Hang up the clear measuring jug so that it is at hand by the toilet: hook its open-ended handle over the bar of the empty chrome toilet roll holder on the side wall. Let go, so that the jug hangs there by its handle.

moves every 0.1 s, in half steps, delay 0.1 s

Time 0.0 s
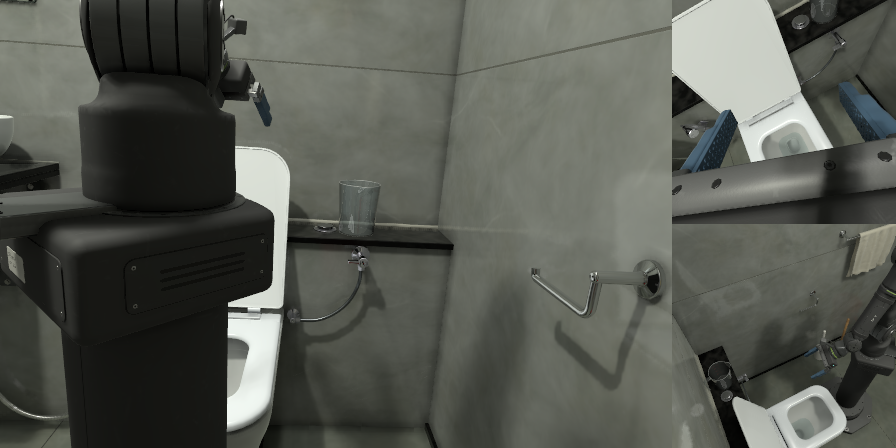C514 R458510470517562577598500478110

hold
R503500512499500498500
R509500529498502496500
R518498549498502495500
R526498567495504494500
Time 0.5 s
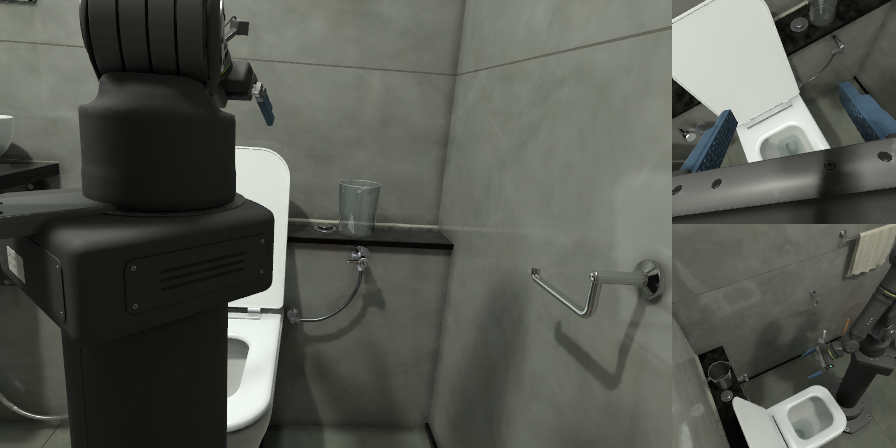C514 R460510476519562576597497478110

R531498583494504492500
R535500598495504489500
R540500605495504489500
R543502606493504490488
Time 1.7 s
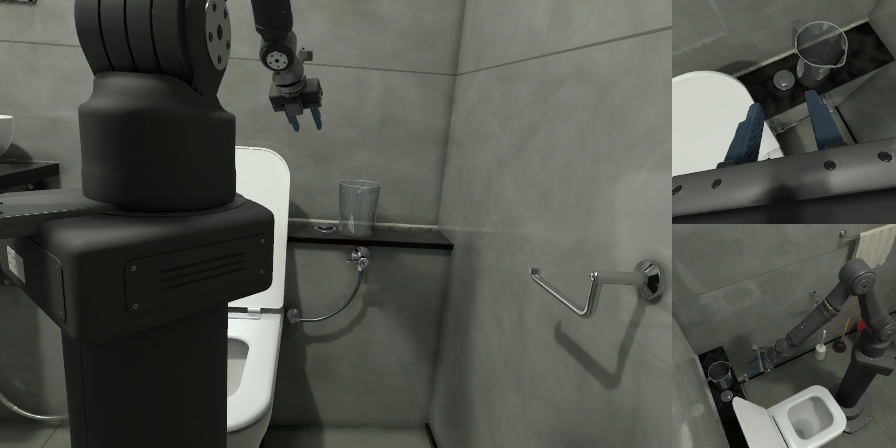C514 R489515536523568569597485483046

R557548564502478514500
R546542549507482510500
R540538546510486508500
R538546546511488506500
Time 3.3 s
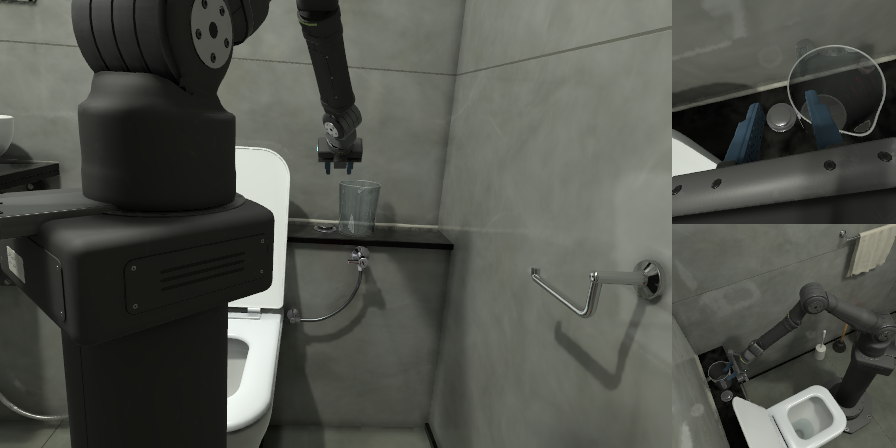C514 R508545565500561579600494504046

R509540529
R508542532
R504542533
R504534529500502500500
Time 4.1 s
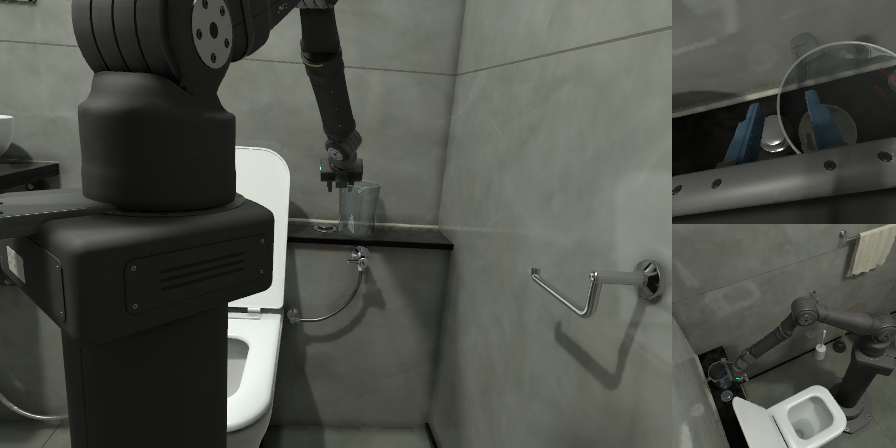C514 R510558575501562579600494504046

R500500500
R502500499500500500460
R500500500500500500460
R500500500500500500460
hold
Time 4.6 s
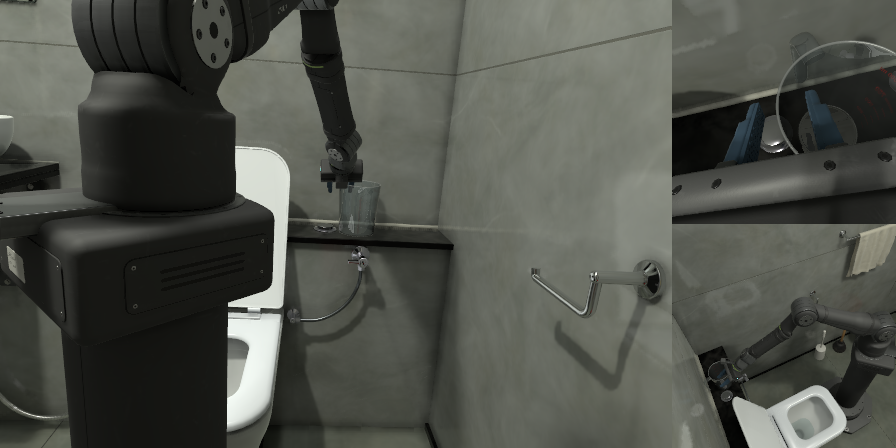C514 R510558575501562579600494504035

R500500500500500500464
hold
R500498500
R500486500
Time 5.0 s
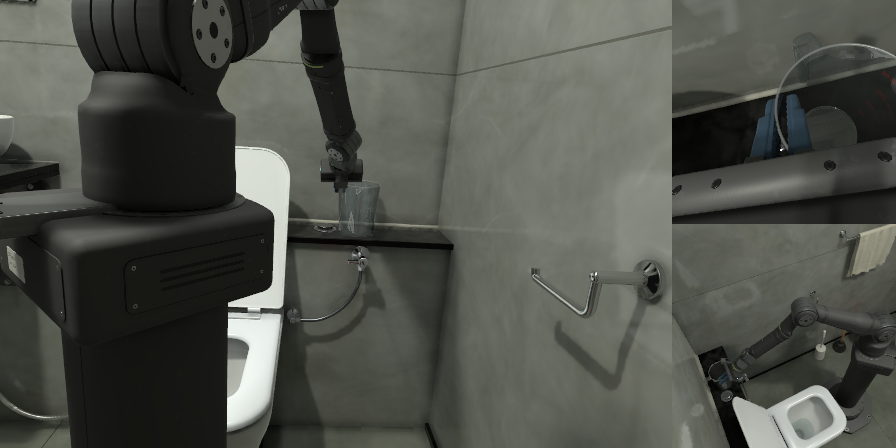C514 R510558575501562579600494504009

R501472497
R501458493
R501450487
R499452483
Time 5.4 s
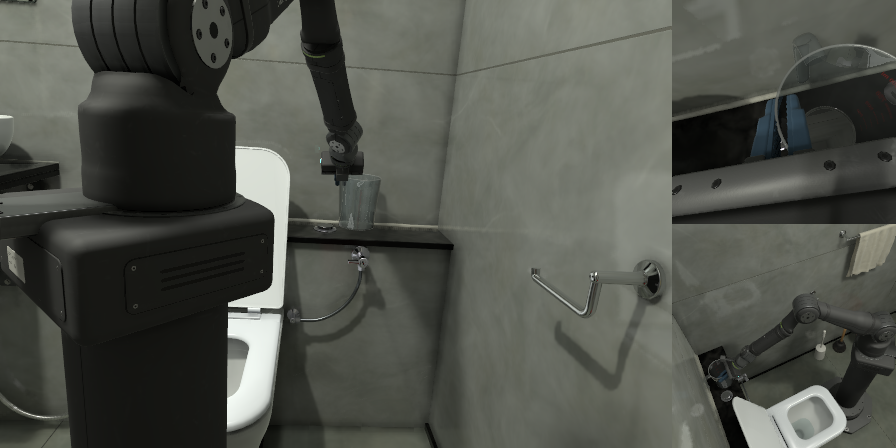C514 R510550574501562579600494504009

R499460483
R501472487
R500480491
R500492496
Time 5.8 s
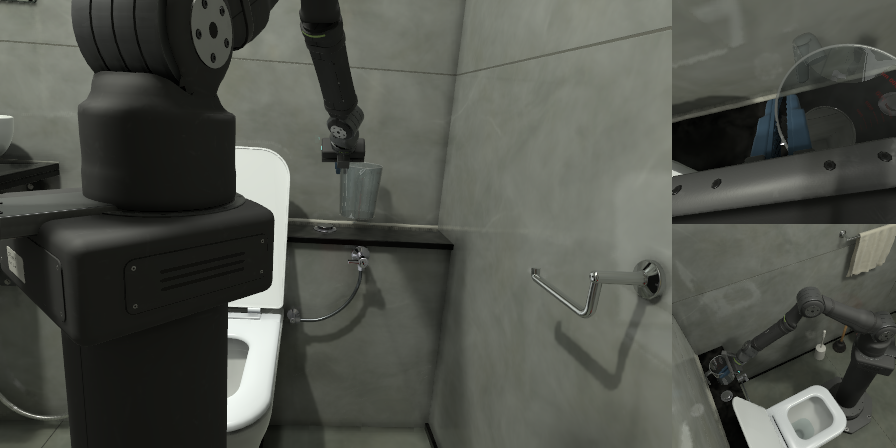C514 R510544571500562579600494504009

R499496498
hold
R500498500
R501498497
R508490488497508497500
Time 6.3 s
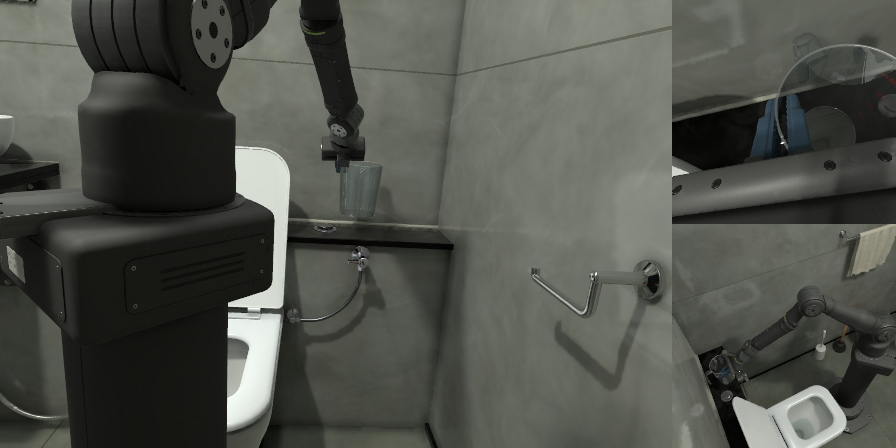C514 R510543570500562579600494504009

R517482475494516496500
R524474456489524494500
R531470438485532491500
R536462420486538489500
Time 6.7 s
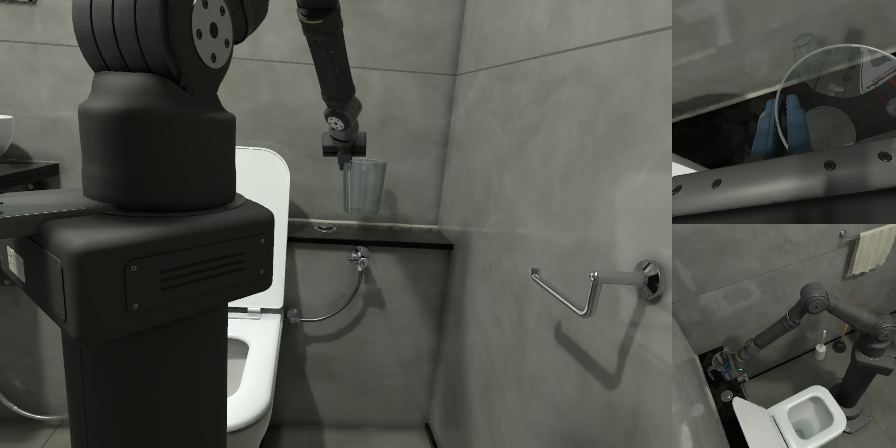C514 R514539563513566574599491490009

R542458402487544486500
R543460395493544485500
R543462391496542486500
R543468386497538488500
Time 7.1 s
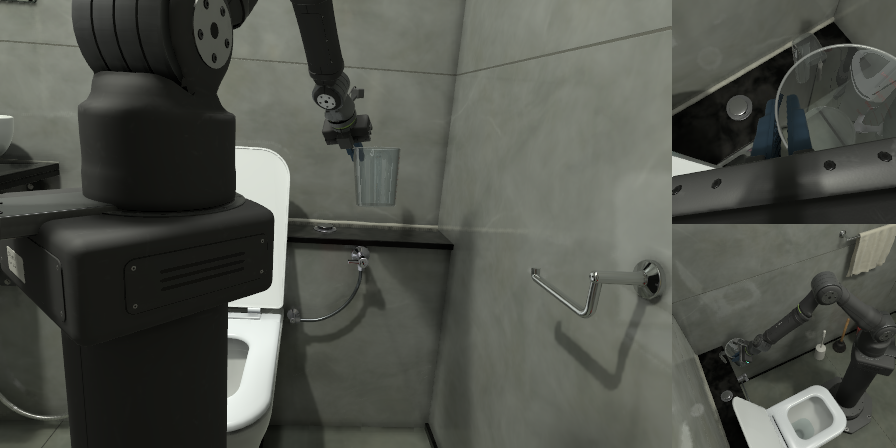C514 R521531545537569562592482465009

R542474384500536489500
R539480388502534490500
R539482386501532493500
R540482383504530494500
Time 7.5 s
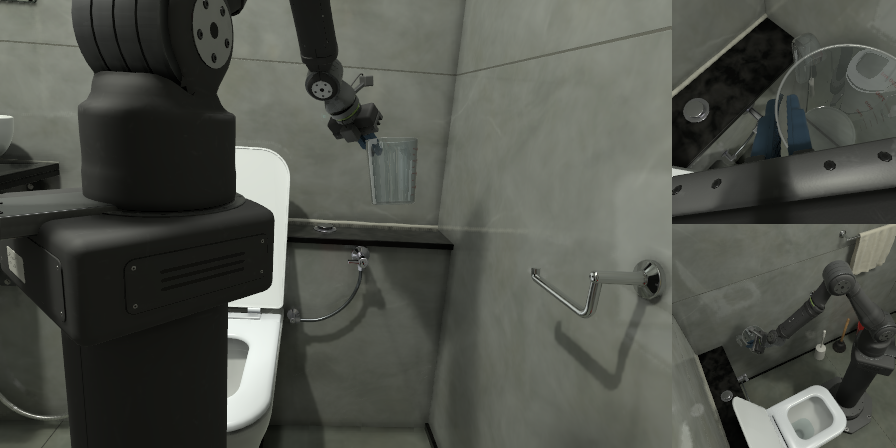C514 R531525518559565548576476439009

R540484383504530494500
R538486384504528494500
R537488387506528493500
R536488385506528493500
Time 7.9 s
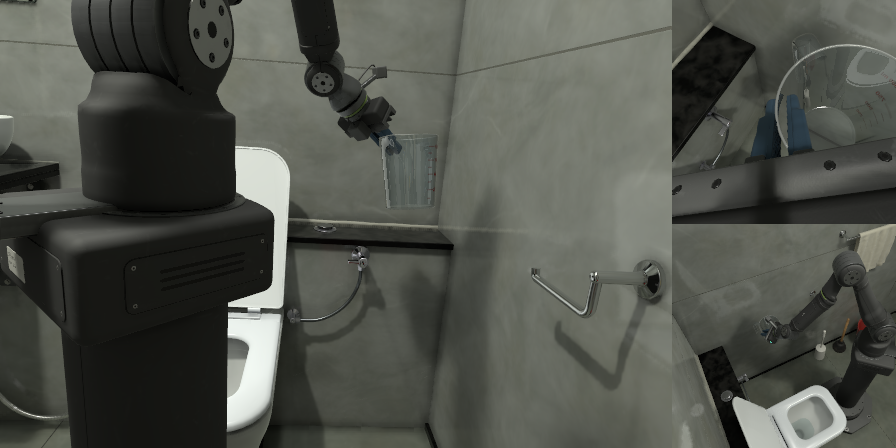C514 R539521492571561536560475424009

R538488384506528493500
R536490381506528493500
R535492383507528492500
R535492383507528492500
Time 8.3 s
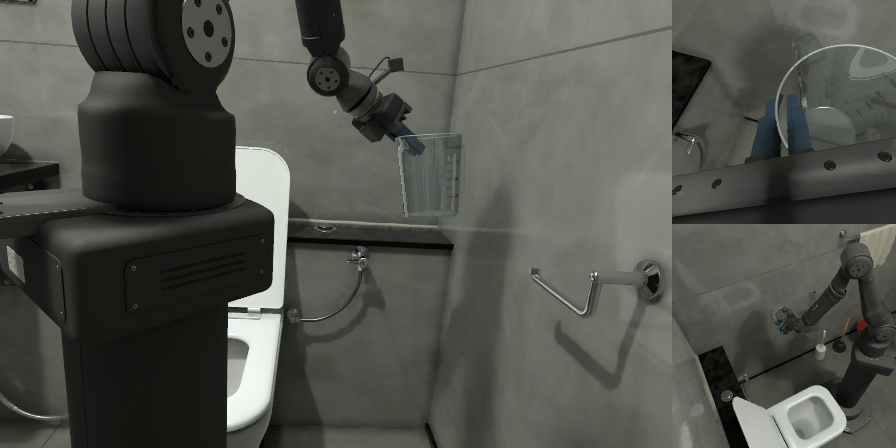C514 R547519467580556524542478412009

R533494384507528492500
R533496384507530492500
R533498384508530494500
R535504383510530493500
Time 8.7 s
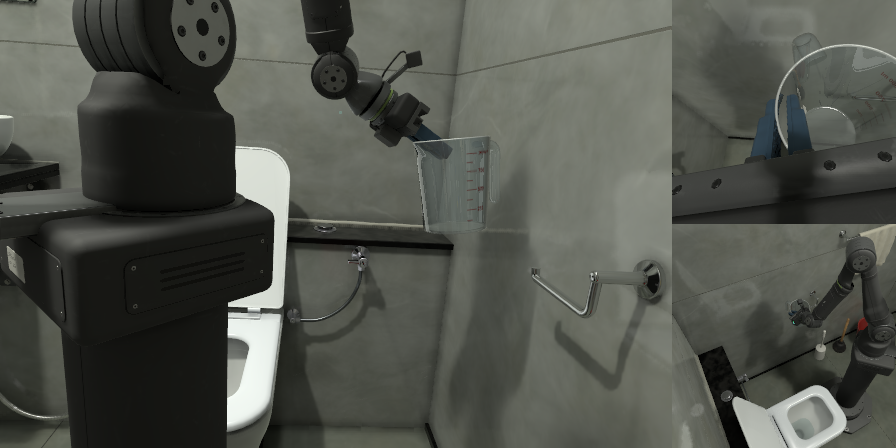C514 R555518442586550510522482404009

R536510385511532491500
R534520395511532491500
R530526412511530491500
R527534429512526492500
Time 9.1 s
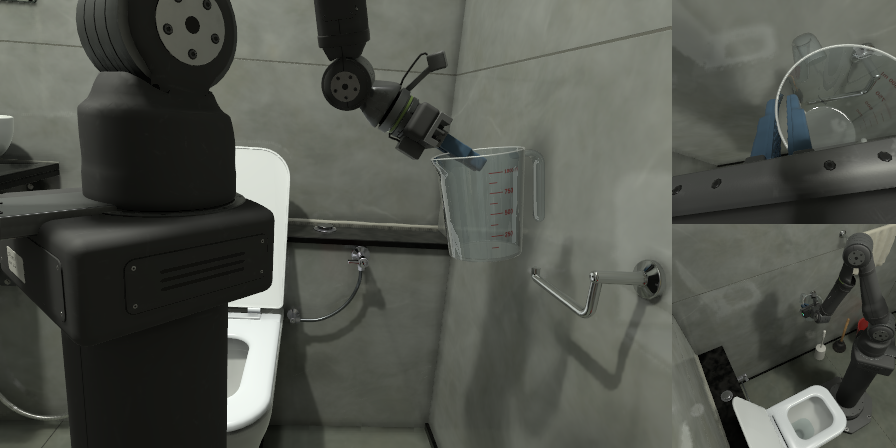C514 R562521419589545495499491400009

R521538449510522493500
R514534472508516494500
R507526486505510496500
R504516494502504499500
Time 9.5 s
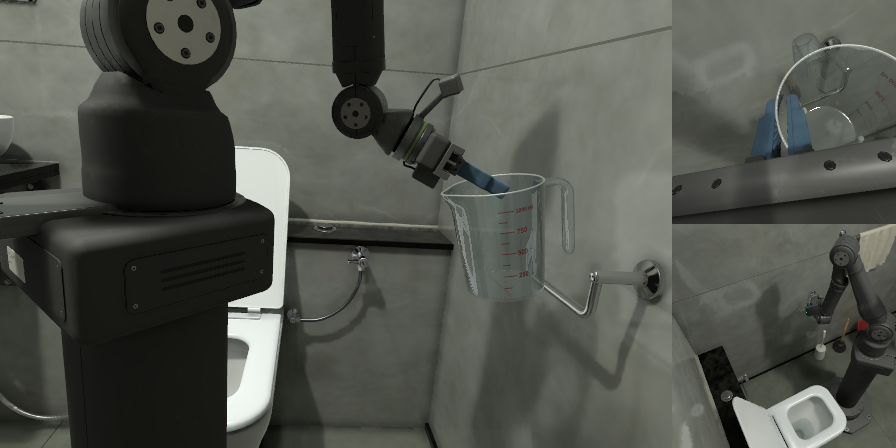C514 R566527410590542485485498401009

hold
hold
hold
R498514501500500496500
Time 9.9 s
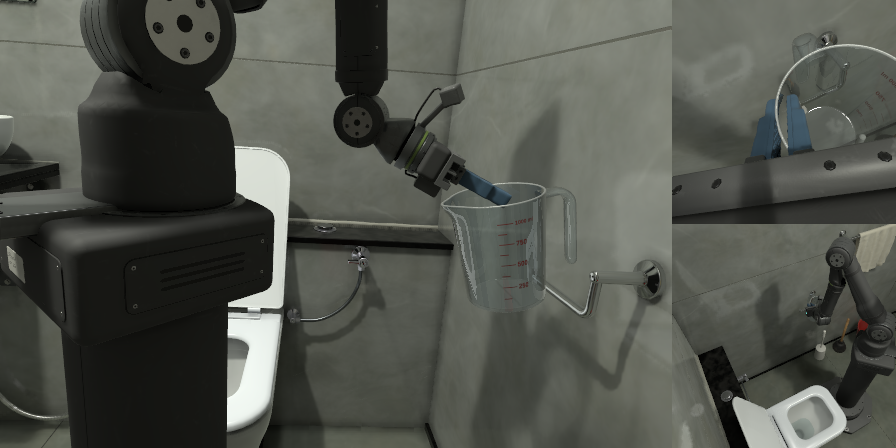C514 R566530409590541484483499401009

R498530501501502488500
R501546502502502484500
R505556502503502481500
R507562501502502479500
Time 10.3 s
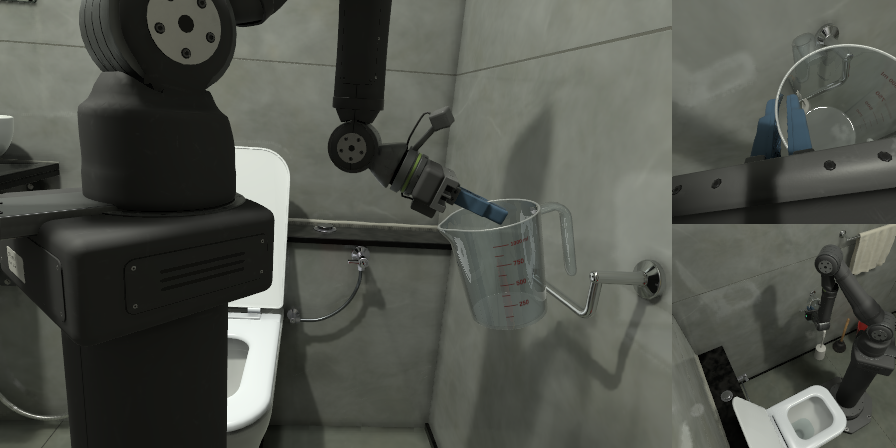C514 R567539409593532484482503402009

R509560500501500478500
R512562501499500478500
R513560501500500480500
R513552501501500482500
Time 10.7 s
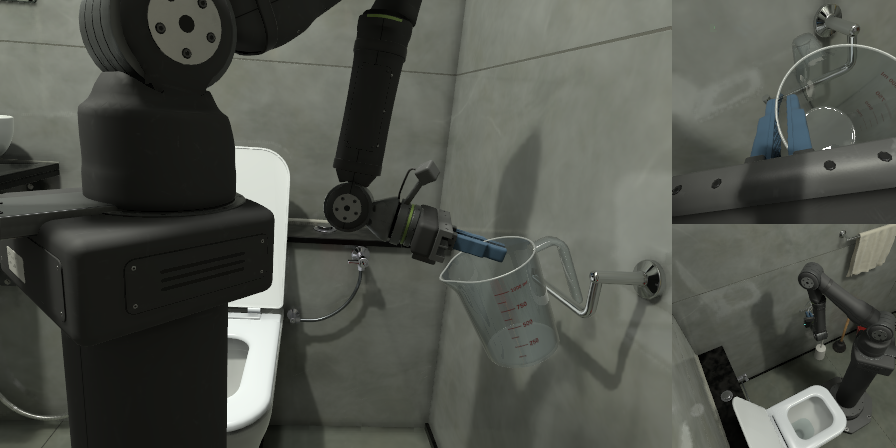C514 R569552409597516484482507402009

R512546501502500484500
R512540501501500487500
R511536500500500489500
R511530500500500489500
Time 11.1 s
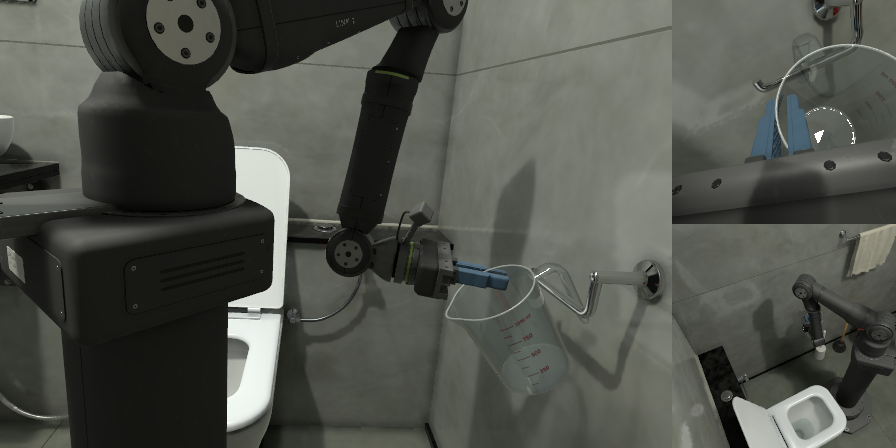C514 R572562409598506484483509402009

R510524502500500491500
R510520502501500493500
R509516500499500494500
R506510499
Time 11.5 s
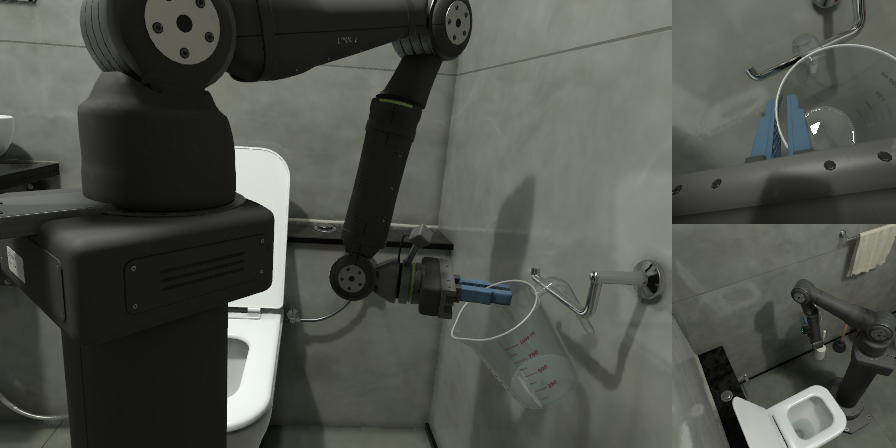C514 R574566410599501484484511402009

hold
hold
R500498500500500500527
R500500500
hold
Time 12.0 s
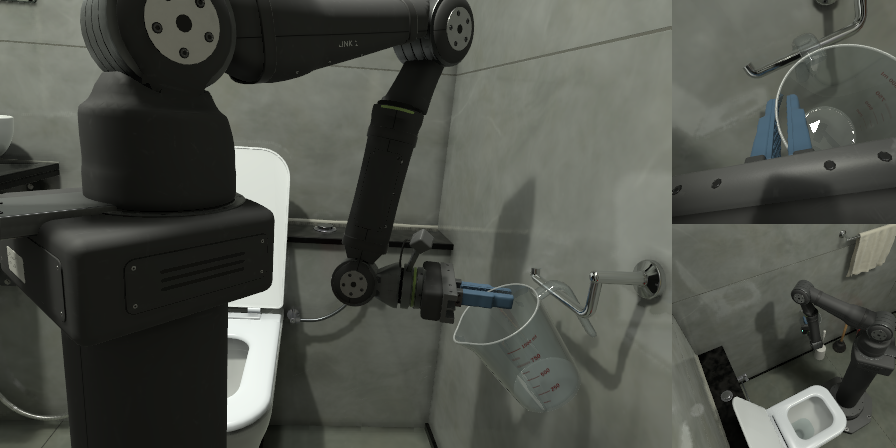C514 R575567410599500484484511402009

hold
hold
hold
R497500499
R483496501
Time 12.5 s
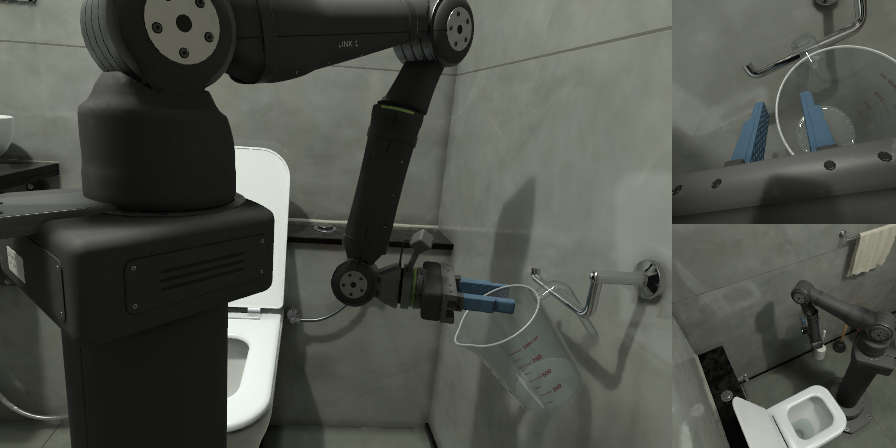C514 R574567410599500484484510402036

R467490504
R452486506
R437482506500500500505
R424480508
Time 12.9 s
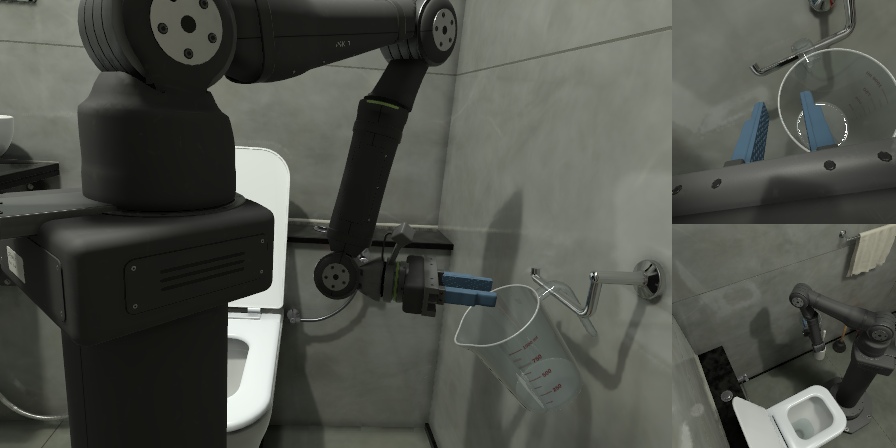C514 R564564411599500484484511402036

R412476509500500500540
R409476508500500500540
R413478506500500500519
R422482507
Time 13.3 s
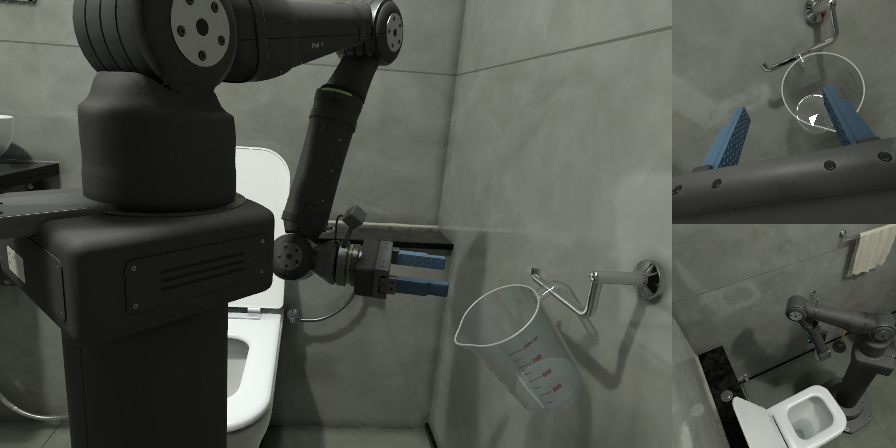C514 R545559412599500485485510402080

R438486504
R455490503
R470494502
R487498501
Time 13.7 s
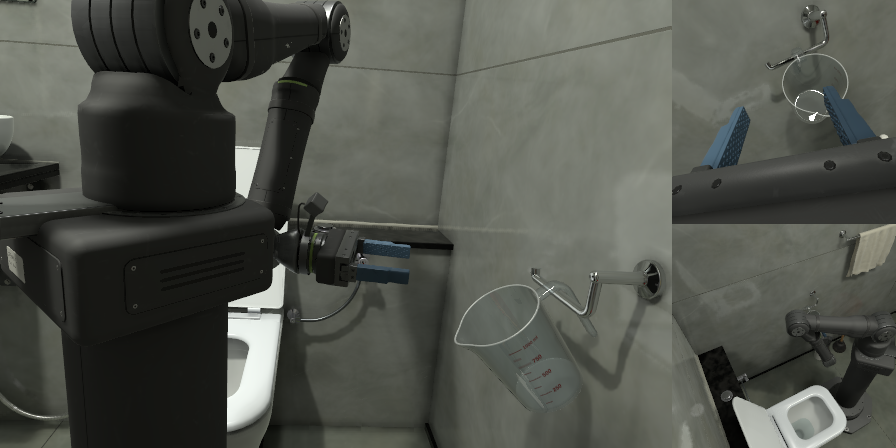C514 R534556413599500485485511402080

R496498500
hold
R500500500
hold
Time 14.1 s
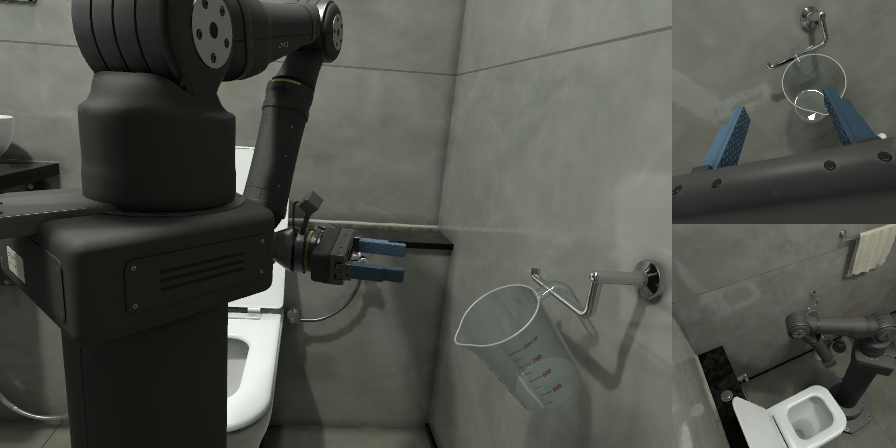C514 R534556413599500484485511402080

hold
hold
hold
hold
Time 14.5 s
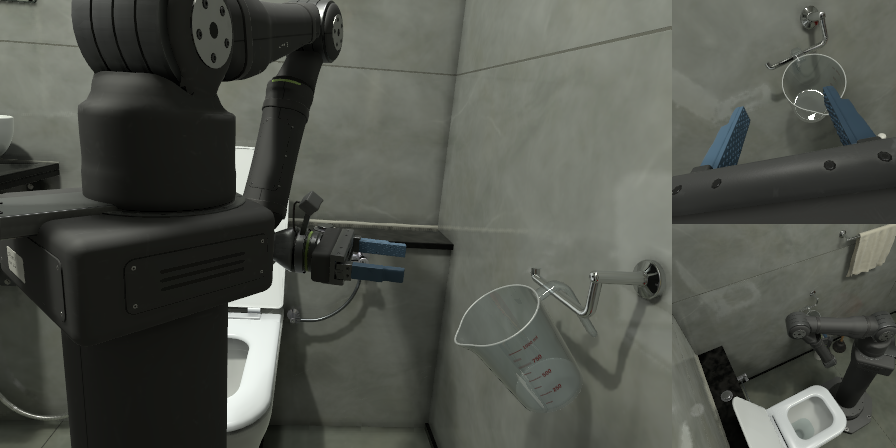C514 R534556413599500484484511402080

hold
hold
hold
hold
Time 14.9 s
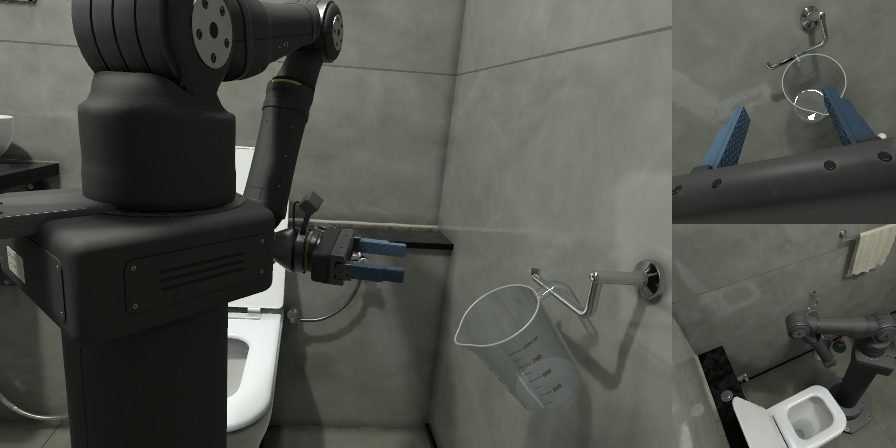C514 R534556413599500484484511402080

done
